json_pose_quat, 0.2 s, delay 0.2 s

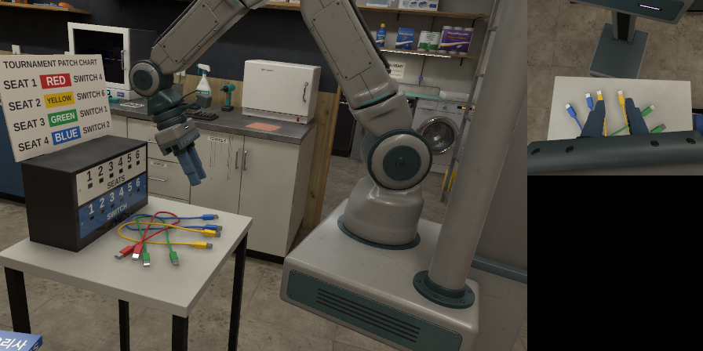R 432 122 165, -43 -17 -89, -35 93 0, 29. Base. Camera -46 743 453, 43 -84 -33, -87 -48 10
{"arm": {"position": [0.432, 0.122, 0.165], "rotation": [0.233, 0.175, -0.956, 0.045], "gripper": 0.029}, "base": [0.000, 0.000, 0.000]}

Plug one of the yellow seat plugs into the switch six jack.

{"arm": {"position": [0.453, 0.091, 0.075], "rotation": [0.318, 0.239, -0.913, 0.084], "gripper": 0.026}}
